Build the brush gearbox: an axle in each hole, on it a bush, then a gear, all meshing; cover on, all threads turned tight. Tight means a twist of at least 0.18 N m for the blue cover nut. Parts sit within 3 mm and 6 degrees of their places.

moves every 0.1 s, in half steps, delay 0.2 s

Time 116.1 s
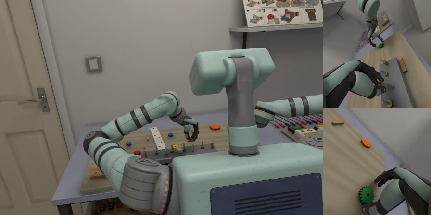C520 R592622466500600500513500599053t513506605i520572606m506573605e656563412 L522607447499600499416499445007t513469604i520450605m505450605e436588415

hold
hold
L502502492500500492500
L502508488501500484500
L500510490
L499510496
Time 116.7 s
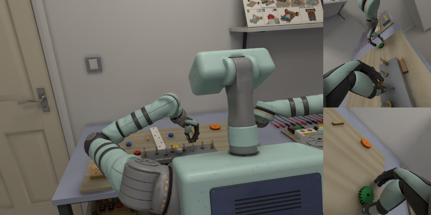C520 R592622466500600500513500599053t513506605i520572606m506573605e656563412 L522608447502600500417502445007t513469604i520450605m505450605e436591414

L500506498
L500502498498500500500
hold
hold
R498508498 L498504498
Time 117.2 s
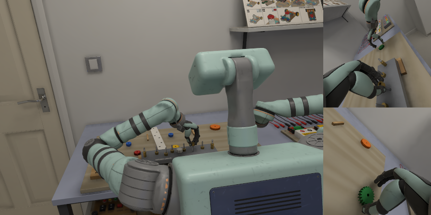C520 R592622466500600500513500599053t513506605i520572606m506573605e656563412 L523611446507600500417506445007t513469604i520450605m505450605e435595413

R498520500t500503500i500498500m500497500 L500512498
R498524500t500505500i500496500m500495500 L500524498
R500522498m500495500 L500530498t502493498i499505498m500504498
R500512498t500505500i500496500m500495500 L500526498t501498499i500502499m500501499
Rt500504500i500495500m500495500 L499516496t500501500i500499500m500499500
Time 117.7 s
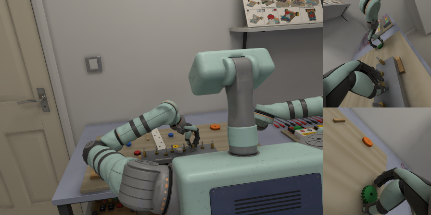C520 R591626466500600500513500599049t513508605i520570606m506570605e656565413 L523614446507600500417506445007t513469604i520450605m505450605e435597412

Rt500504500i500495500m500495500 L499508496t500501500i500498500m500498500
Rt500504500i500495500m500495500 Lt500501500i500498500m500498500
Rt500499500i500499500m500499500 Lt500503500i500498500m500498500
Rt500504499i500498499m500499499 L500496500t500508500i500494500m500494500
Rt500509499i500497499m500497499 L498480500t500511500i499493500m500493500
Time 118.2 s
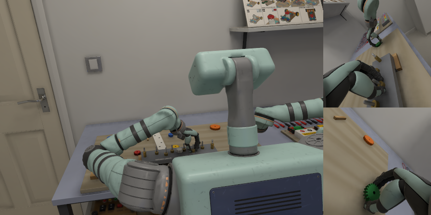C520 R592628466500600500513500599039t513513605i520564606m506564606e656566414 L523618445507600500417506444010t512470604i521448605m505448605e434600411

R498494498t501513498i499495499m500496499 L494460499t500506500i499498500m500498500e501482506
R498476498t501511499m500495499 L479436502502498500500t500506500i499496500m500495500
R493456496t501511498i499494499m500494498 L459422510502494502500t500507500i500493500m500493500
R471434494 L431446518500494502500i500494500
R447424489500498500500m500494499 L409480524500494502500i500496500
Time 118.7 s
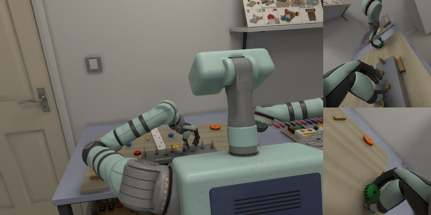C520 R592627467500600500513500599036t513514604i520564605m506564605e656565413 L521611446507600500417506444025t512479604i520442605m505442605e433595412

R421436485 L400504528499494504500m500499500
R405454484 L400518530499494504500e459516452
R399470483 L402522528499494504500e463520451
R397476482 L402522526501494504500e469516455
R396476480500498500500 L402522526501492504500
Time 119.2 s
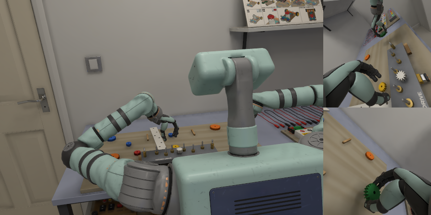C520 R576611464500600500512500599036t513514604i520563605m506563605e646559422 L497606453504600500421503439038t512486604i520436605m505435605e421591400

R398478480 L405526525499492504500
R398478480 L409532526501494504500
R398478480 L419542524501494504500
R398478480502498502500 L446542515
R400478481 L474536505500498502500
